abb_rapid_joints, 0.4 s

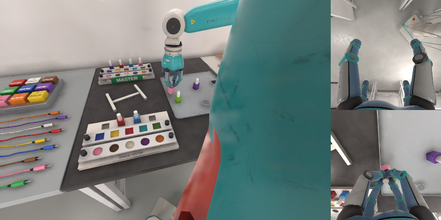R joints 2 66 -21 103 -119 77 23, 326 -486 73, 1 0 -100, -100 4 -1, 9, tips 0 -11 123, 10 0 123, 0 12 123, -12 0 123. L joints 92 99 -61 105 -64 111 -57, 349 442 527, 0 0 -100, 0 -100 0, 126, tips 0 73 123, 73 0 123, 0 -73 123, -73 0 123. Torso joints 500. Base. Head -60 45. Camera 117 -71 376, 35 -61 -71, -87 -50 0
T_ROB_R: MoveAbsJ [1.7,66.0,-21.1,102.9,-118.6,77.1,23.4], vmax, fine, tool0;
T_ROB_R: g_MoveTo 8.8;
T_ROB_R: Set_thumb [0.0,-10.6,123.0];
T_ROB_R: Set_index [10.4,0.0,123.0];
T_ROB_R: Set_middle [0.0,11.6,123.2];
T_ROB_R: Set_ring [-11.8,0.0,122.8];
T_ROB_L: MoveAbsJ [92.3,98.9,-60.6,104.7,-64.4,111.4,-57.1], vmax, fine, tool0;
T_ROB_L: g_MoveTo 126.1;
T_ROB_L: Set_thumb [0.0,72.7,123.1];
T_ROB_L: Set_index [72.8,0.0,123.1];
T_ROB_L: Set_middle [0.0,-72.8,123.1];
T_ROB_L: Set_ring [-72.8,0.0,123.1];
Set_torso [500.3];
Set_base [0.0,0.0,0.0];
Set_head [-60.0,44.9];

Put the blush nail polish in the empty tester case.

T_ROB_R: MoveAbsJ [4.0,59.8,-23.3,112.5,-125.5,85.1,46.5], vmax, fine, tool0;
T_ROB_R: g_MoveTo 0.0;
T_ROB_R: Set_thumb [0.0,-0.6,117.6];
T_ROB_R: Set_index [-3.2,0.0,114.9];
T_ROB_R: Set_middle [0.0,-3.3,114.8];
T_ROB_R: Set_ring [1.9,0.0,114.8];
Set_base [0.0,-0.1,0.0];
